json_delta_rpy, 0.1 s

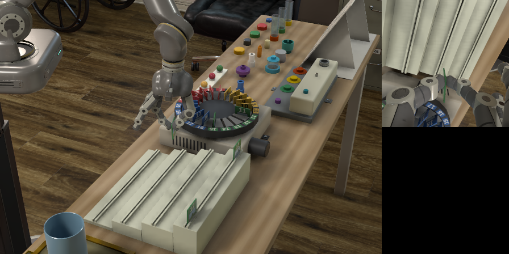R 520 -70 177, -3 -1 -100, -100 8 3, 0, tips 0 -12 175, 30 97 175, 0 9 178, -30 99 175. Base. Camera 678 -1537 1104, -6 84 -54, 100 7 0

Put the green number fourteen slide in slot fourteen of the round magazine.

{"arm": {"position": {"x": 18.4, "y": 14.1, "z": 7.4}, "rotation": {"roll": 0.0, "pitch": 0.3, "yaw": 2.3}, "index": {"index_x": 0.0, "index_y": -1.2, "index_z": 0.4}}}
